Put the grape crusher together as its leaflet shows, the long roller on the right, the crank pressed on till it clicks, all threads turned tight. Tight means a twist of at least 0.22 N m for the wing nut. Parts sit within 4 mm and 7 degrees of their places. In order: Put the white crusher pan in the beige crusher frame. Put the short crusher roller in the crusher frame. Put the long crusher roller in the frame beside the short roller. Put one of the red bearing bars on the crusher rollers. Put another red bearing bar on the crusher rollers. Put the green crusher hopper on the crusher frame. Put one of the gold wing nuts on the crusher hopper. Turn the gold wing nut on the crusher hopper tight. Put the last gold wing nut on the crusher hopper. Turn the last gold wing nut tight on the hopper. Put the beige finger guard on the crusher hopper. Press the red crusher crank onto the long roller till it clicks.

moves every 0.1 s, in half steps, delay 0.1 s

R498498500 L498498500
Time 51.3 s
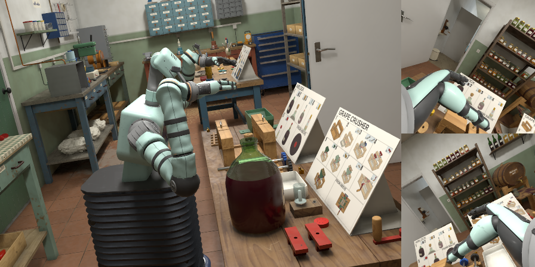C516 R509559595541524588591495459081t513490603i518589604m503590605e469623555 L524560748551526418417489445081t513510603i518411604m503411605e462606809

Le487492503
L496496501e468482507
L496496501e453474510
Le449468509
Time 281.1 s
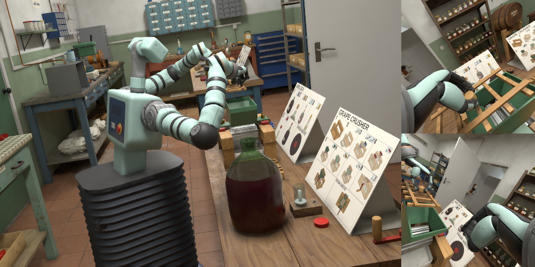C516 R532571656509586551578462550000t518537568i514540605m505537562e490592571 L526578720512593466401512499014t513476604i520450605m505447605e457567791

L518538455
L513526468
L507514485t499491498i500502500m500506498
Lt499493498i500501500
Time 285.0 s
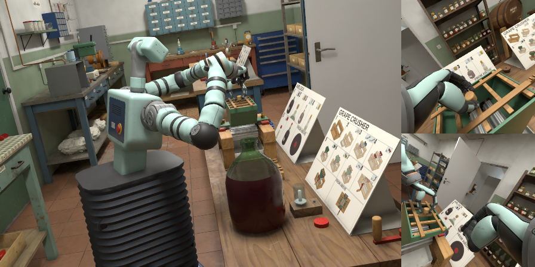C516 R532571656509586551578462550000t518537568i514540605m505537562e490592571 L532593707513593467401514499021t513479604i520447605m505444606e464575784

Li500492500
hold
hold
hold
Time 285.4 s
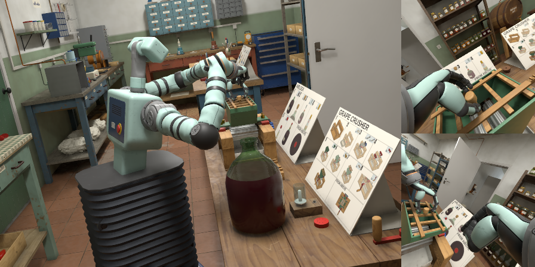C516 R532571656509586551578462550000t518537568i514540605m505537562e490592571 L532593707513593467401514498036t513485604i520437605m505436606e464575784

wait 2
L495486505
L494472509
L491458514
L490450516
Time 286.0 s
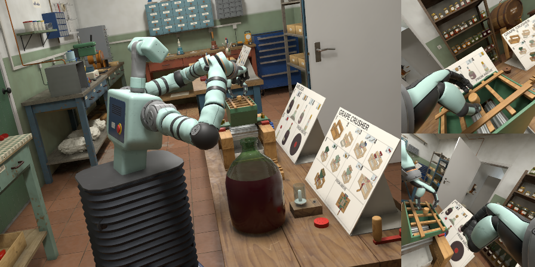C516 R532571656509586551578462550000t518537568i514540605m505537562e490592571 L531590709513593467401514498036t513485604i520437605m505436606e464573784

L491456514
L492468510
L494482507
hold
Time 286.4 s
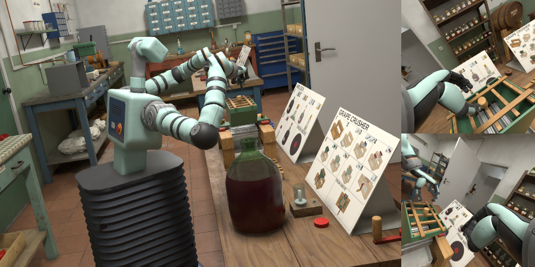C516 R532571656509586551578462550000t518537568i514540605m505537562e490592571 L530582711514593467401514499036t513485604i520437605m505436606e462568785

hold
hold
L497496503
L495492513496498499500
L493488531493496496500e489522522
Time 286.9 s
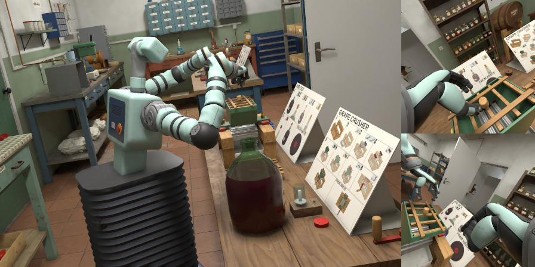C516 R532571656509586551578462550000t518537568i514540605m505537562e490592571 L530581712514593466401514498036t513485604i520437605m505436606e462568786

L488484553489496493500e480536534
L484478580485494493500e464544551
L476474605484490488500e447552562
L465476628487486485500e432560567
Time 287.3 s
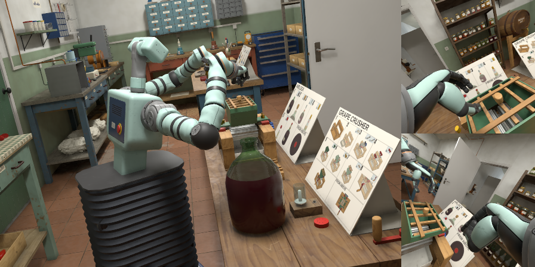C516 R532571656509586551578462550000t518537568i514540605m505537562e490592571 L528578726520589458402519492036t513485604i520437605m505436606e456574794

L451476647492480482500e411560570
L433478663499476479500e390558570
L413482667505472479500e371552561
L397488657512470482500e360542551
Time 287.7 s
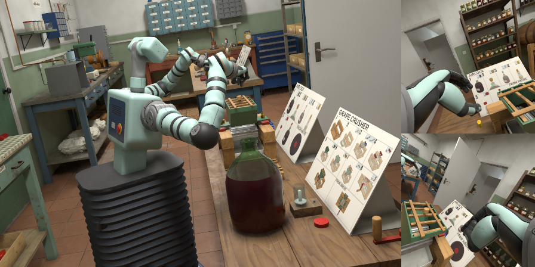C516 R532571656509586551578462550000t518537568i514540605m505537562e490592571 L517573760540582459409533475036t513485604i520437605m505436606e436587810

L389494637515470487500e357526534
L393500613514474493500e360514520
L403504587511480498500e374502507
L416508565503486503500e386492497
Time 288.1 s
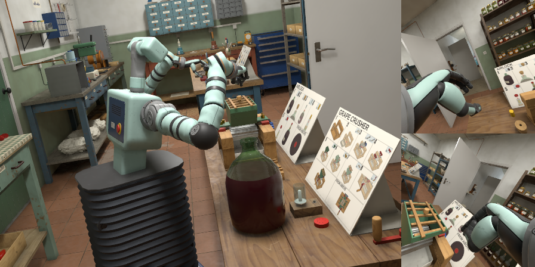C516 R532570657509586551578462550000t518537568i514540605m505537562e490592571 L494572789555580477419544461036t513485604i520437605m505436606e404594819

L426504547499492506500e400480490
L436498531499494506500e409470486
L445494516501496506500e420462484
L454492502501500506500e436452482
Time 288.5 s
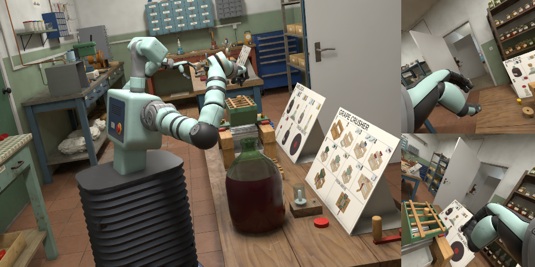C516 R532570657509586551578462550000t518537568i514540605m505537562e490592571 L479573799554582480421542456036t513485604i520437605m505436606e381591817

L465490492503504507500e449450482
Re497494497 L477488485505506505500e463450483
L484490478503506505500e474456486
L491494475501506506500e488460489
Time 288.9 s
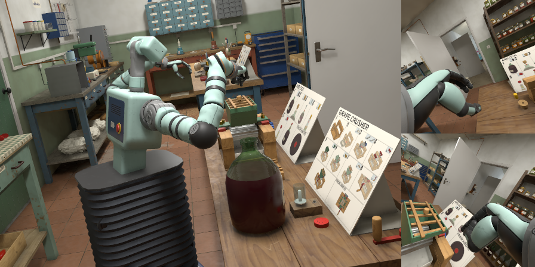C516 R532571657509586551578462550000t518537568i514540605m505537562e489591571 L472571797551584480418540460036t513485604i520437605m505436606e368581813

L497492479501506504500e490466492
L496494483502506502500e494474492
L495496487502504502500e497482495
hold
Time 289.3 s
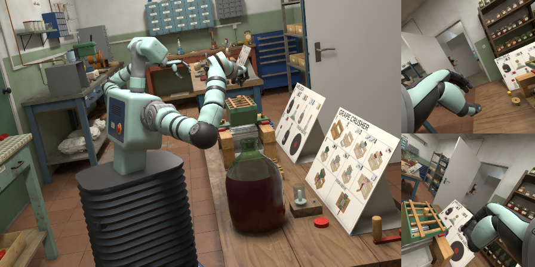C516 R532571657509586551578462550000t518537568i514540605m505537562e489592571 L471571793547586479415538464036t513485604i520437605m505436606e366574811

hold
hold
hold
R507500487500506502500
R518504473499512504500
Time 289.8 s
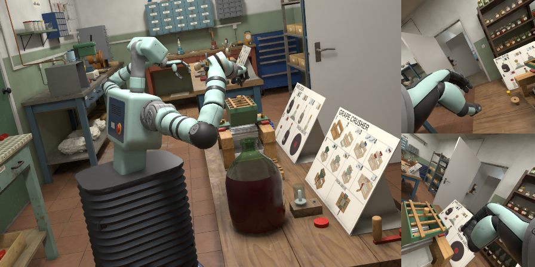C516 R532571657509586551578462550000t518537568i514540605m505537562e489592571 L471571792547586479415538464036t513485604i520437605m505436606e366573811

R532508460498520508500e495512497
R543512446497526512500
R549514437497528512500
R552516434497530512500
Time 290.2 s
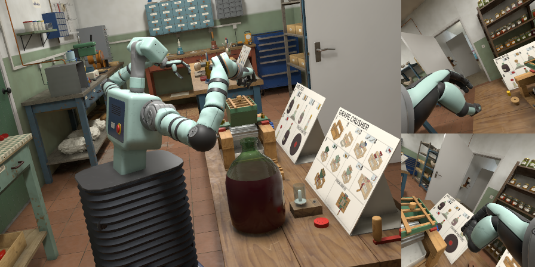C516 R539573648510587549586468539000t518537568i514540605m505537562e488594570 L471571792547586479415538464036t513485604i520437605m505436606e366573811

R554516434497532514500
R554516434497534514500
R554516434497534512500
R554516434497532512500
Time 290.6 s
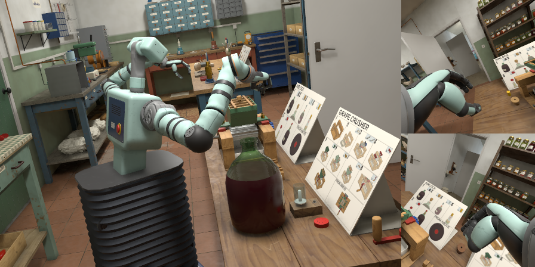C516 R551577633512588545596478518000t518537568i514540605m505537562e485593569 L471571792547586479415538464036t513485604i520437605m505436606e366573811

R554516434497532514500
R554514434497532514500
R554514434495532511500
R551516436495532511500
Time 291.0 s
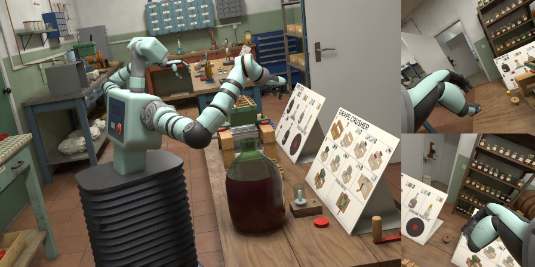C516 R563581618513590541599489494000t518537568i514540605m505537562e485589569 L471571792547586479415538464036t513485604i520437605m505436606e366573811

R551514438497532512500
R546512443497530512500
R535510454496522507500
R523506470497514503500
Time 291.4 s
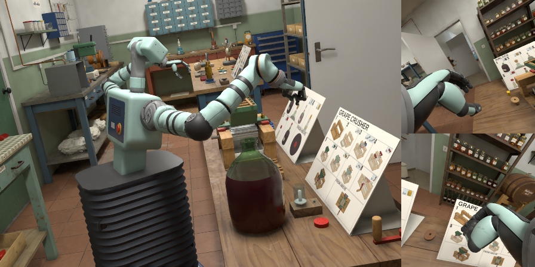C516 R575585604512592537596498472000t518537568i514540605m505537562e487583570 L471571792547586479415538464036t513485604i520437605m505436606e366573811

R511500486498508502500
R501496496
hold
hold
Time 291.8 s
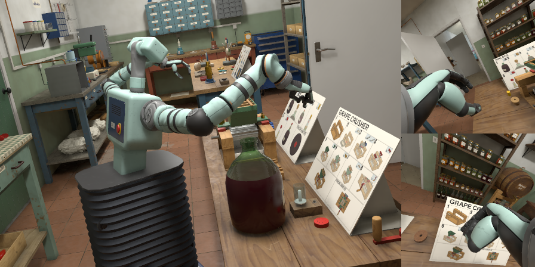C516 R578586600513593535594500466000t518537568i514540605m505537562e488580571 L471571792547586479415538464036t513485604i520437605m505436606e366573811

hold
hold
hold
R498496502
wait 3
Rt500500502i500503501
Rt499498514i499515503m500500509
Rt497484532i501530504m499510528
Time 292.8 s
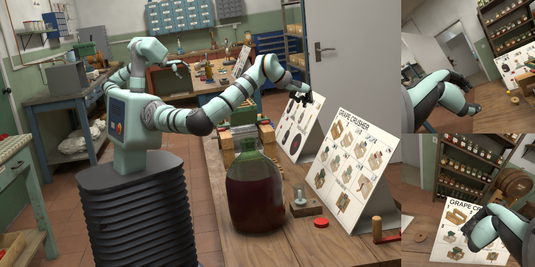C516 R578586600513593535594500466000t518537568i514541605m505537562e488580571 L471571792547586479415538464036t513485604i520437605m505436606e366573811

Rt496464534i502540500m499535540
Rt496456522i505534498m500547533
Rt498467507i505522497m501543516
Rt499482499i504514496m502523502
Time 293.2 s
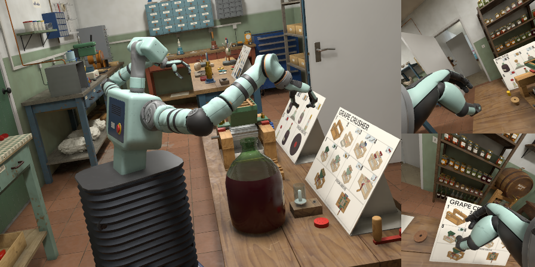C516 R578586600513593535594500466048t514509604i516575608m504564603e488580571 L471571792547586479415538464036t513485604i520437605m505436606e366573811

Rt500492498m501511499
hold
hold
Rt500499500i500501500
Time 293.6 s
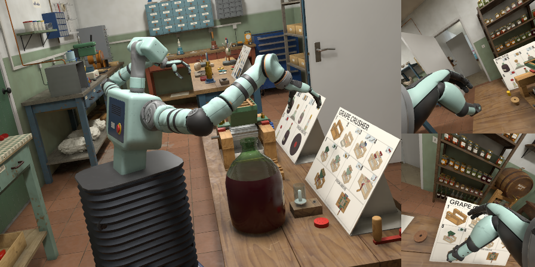C516 R578586600513593535594500466081t513491603i520588604m505588605e488580571 L471571792547586479415538464036t513485604i520437605m505436606e366573811

hold
hold
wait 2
B499498501
B496494502
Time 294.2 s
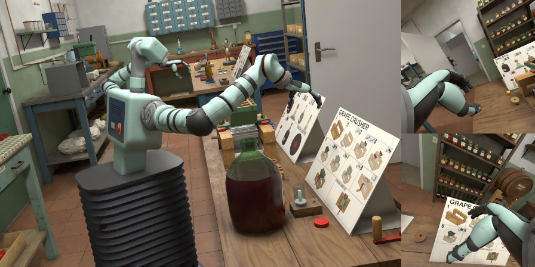C516 R578586600513593535594500466081t513489603i520590604m505589605e488580571 L471571792547586479415538464036t513485604i520437605m505436606e366573811

B492490504
B489486506
B486481508
B482476510
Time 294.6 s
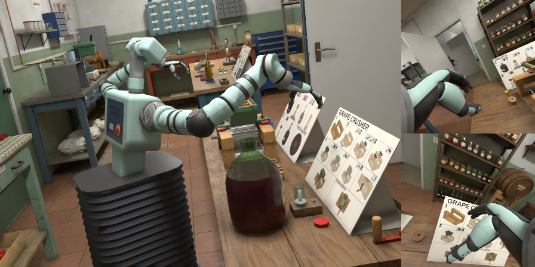C516 R578586597512593535594500467081t513489603i520590604m505589605e489580566 L468571787547586480415538463036t513485604i520437605m505436606e363574805

B479472511
B476469512
B473465514
B471461516
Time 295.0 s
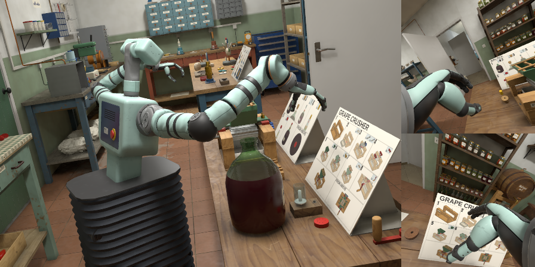C516 R579586587511593535596500470081t513489603i520590604m505589605e490580554 L462571773548586482417537459036t513485604i520437605m505436606e357573789

B469458518
B466455519
B464452519
B462449520
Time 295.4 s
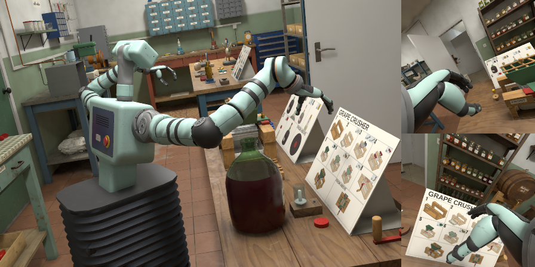C516 R580586573509593536597500476081t513489603i520590604m505589605e493580536 L453571752549586484419537455036t513485604i520437605m505436606e347573763

B461447521
B460446522
B459444523
B458443523
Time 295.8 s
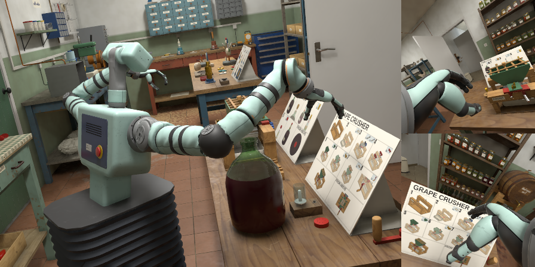C516 R583586556507593536598500482081t513489603i520590604m505589605e498580513 L444571726550586488422538450036t513485604i520437605m505436606e338573730

R498498498 B458443523
B457442523
B457442523
B458443523
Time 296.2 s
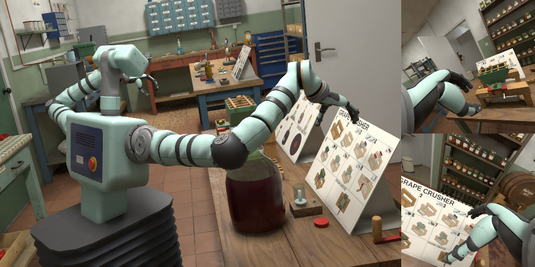C516 R587586537504593537599500490081t513489603i520590604m505589605e506580489 L436571697550586491426538444036t513485604i520437605m505436606e330573693

B459444523
B459445523
B460446522
B462448521
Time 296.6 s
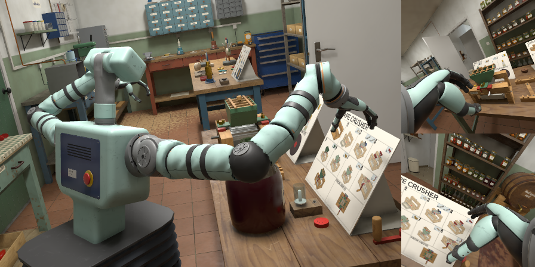C516 R593586520501593537600500497081t513489603i520590604m505589605e515580466 L431571668551586495430538439036t513485604i520437605m505436606e325573657

B463450520
B465453519
B468456518
B470460517
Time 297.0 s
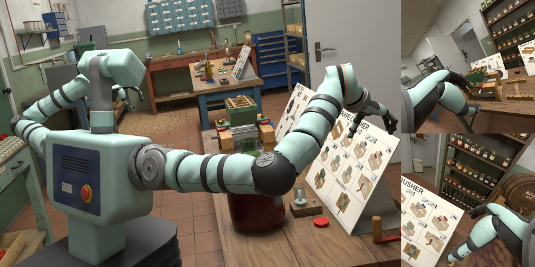C516 R598586504499593537600500503081t513489603i520590604m505589605e524580446 L428570642551586498434538435036t513485604i520437605m505436606e323573624

B472463515
B474466513
B477470512
B481475511
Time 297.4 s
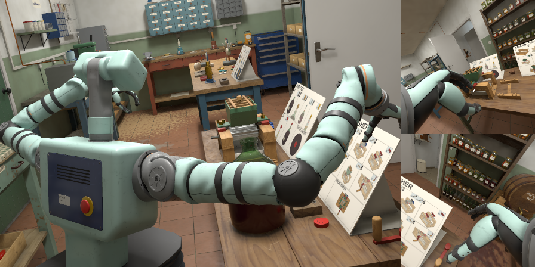C516 R603586493497593537600500507081t513489603i520590604m505589605e532580431 L426571624551586501437538432036t513485604i520437605m505436606e322573600

B484479509
B487483507
B491487505
B494492503
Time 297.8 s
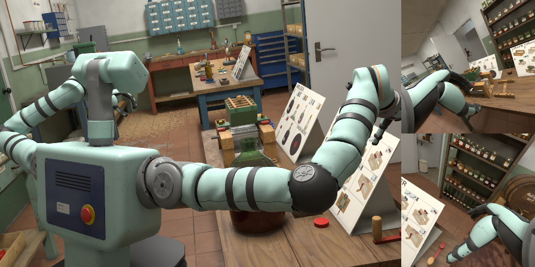C516 R606586488496593537599500510081t513489603i520590604m505589605e537580422 L426571613551586502439538430036t513485604i520437605m505436606e323573585

B497496502
hold
hold
hold
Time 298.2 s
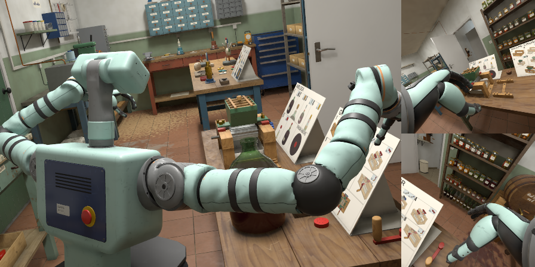C516 R607586487496593537599500511081t513489603i520590604m505589605e539580420 L426571612551586502439538430036t513485604i520437605m505436606e323573582

hold
hold
hold
hold
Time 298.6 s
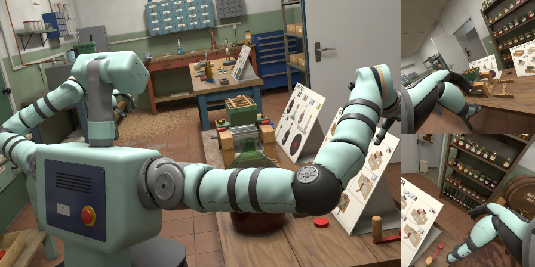C516 R607586487496593537599500511081t513489603i520590604m505589605e539580420 L426571612551586502439538430036t513485604i520437605m505436606e323573582

hold
hold
hold
R497512493t500510501i500491501m500494500
R496532491t500516501i500485501m500488500
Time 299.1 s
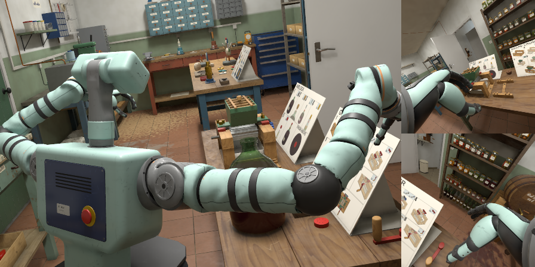C516 R607587487496593537599500511081t513490603i520589604m505589605e539580420 L426571612551586502439538430036t513485604i520437605m505436606e323573582

R496558491t500516501i500485501m500487500
R497582495500502500500t500513500i500488500m500488500
R503592505t500506500i500495500m500490500
R509596514t500504500i500496500m500495500
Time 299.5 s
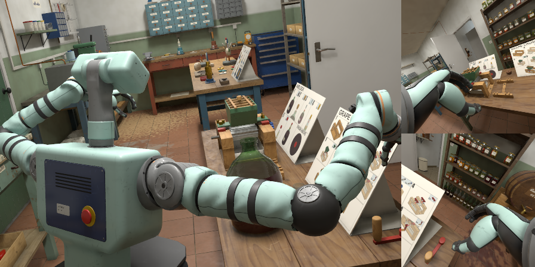C516 R606602486497593537600500510053t513507604i520572605m505574605e537588417 L426571612551586502439538430036t513485604i520437605m505436606e323573582

R514596521502502500500i500499500m500500501
R519594523t500506500i500497500m500499500
R525586524t500501500i500499500m500498500e511538525
R530578523500502498500t500503500i500498500e515542534
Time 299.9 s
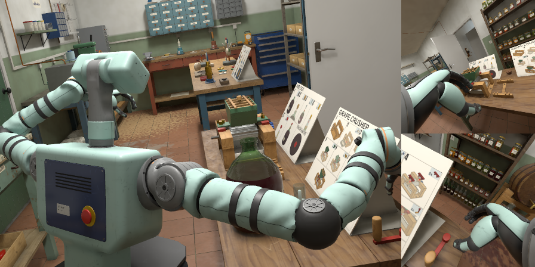C516 R611624491496593537600500509046t513512604i520569605m505571605e537596419 L426571612551586502439538430036t513485604i520437605m505436606e323573582

R524558520t500498500i501500500m500498500e512532529
R516534512
R507514504502502500500
R502502500
